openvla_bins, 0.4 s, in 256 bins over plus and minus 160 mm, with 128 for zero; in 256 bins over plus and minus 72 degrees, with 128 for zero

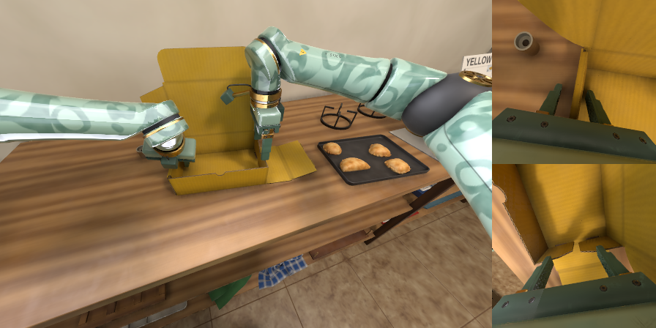R 42 -53 458, 0 72 70, -15 -69 71, 82. L -205 -5 487, -25 33 91, 97 6 25, 46. Base. Camera 367, 0 -71 -70

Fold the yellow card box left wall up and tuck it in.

128 128 128 128 128 128 192 134 120 121 131 141 116 69 128 128 128
